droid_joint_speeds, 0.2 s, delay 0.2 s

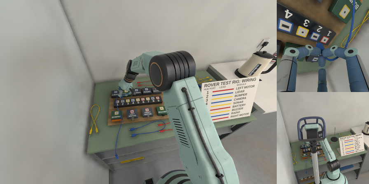R joints -12 42 78 28 51 -92, 581 225 968, 2 40 -92, 5 92 40, 5, tips 0 -14 136, 8 3 133, -9 3 133. Torso joints 302. Base. Camera 49 195 1554, 67 -12 -73, -18 -98 0

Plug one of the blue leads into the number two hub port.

[0.00, 0.01, 0.00, 0.00, -0.01, 0.00, 1.00, 0.000, 0.000, 0.000, 0.000, 0.000, 0.000, 0.000, 0.000, 0.000, 0.000, 0.000, 0.000, 0.00]
